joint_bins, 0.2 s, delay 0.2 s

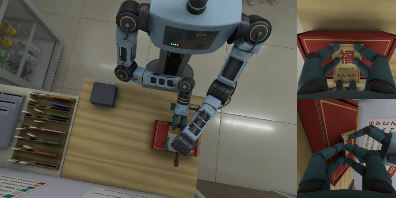R joints 25 11 -73 112 -28 -93 72, 447 22 949, 84 -4 -53, 53 -2 85, 0, tips 19 -12 130, 19 4 126, -19 4 126, -19 -12 129. L joints 45 -9 -31 68 16 -111 122, 525 19 935, 1 0 -100, -4 -100 0, 29, tips 18 23 131, 19 -23 131, -19 -23 131, -19 23 131. Torso joints 756. Base. Camera 531 -107 1919, -21 -3 -98, -12 99 0

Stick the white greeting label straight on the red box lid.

126 128 128 131 128 125 127 0 128 124 130 128 133 131 128 134 131 128 122 131 128 128 128 128 128 128 128 74 128 128 128 128 128 128 128 128 128 128 128 128 128 128 128 128
